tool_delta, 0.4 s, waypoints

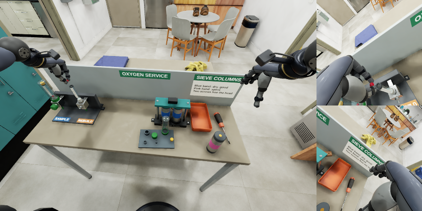R 325 313 349, 0 100 0, 8 0 100, 96, tips 15 -12 123, 21 106 124, 4 106 125, -13 107 122, -28 104 102. L -440 385 516, 0 100 0, 0 0 -100, 1, tips 15 -35 125, 16 -56 126, 6 -44 66, -10 -42 59, -22 -41 54. Base. Camera 1515, 0 74 67, 100 0 0

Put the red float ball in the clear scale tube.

R500500500 L501498517500500500499t501494498i501507498m500500500r500500500l500500500 B500500500
